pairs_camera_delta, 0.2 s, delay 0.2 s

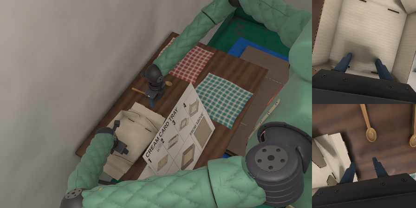R -3 -13 1853, 1 59 81, 56 -67 49, 50. L -170 204 1731, 18 32 93, 85 43 -31, 70. Base. Camera 1534, -1 -59 -81

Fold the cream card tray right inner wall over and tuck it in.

R: position x=+0 y=+15 z=+21 rotation rx=+0.1 ry=-0.1 rz=+0.0 | L: position x=+1 y=+3 z=+6 rotation rx=+0.6 ry=-0.5 rz=+0.1 grip=-1
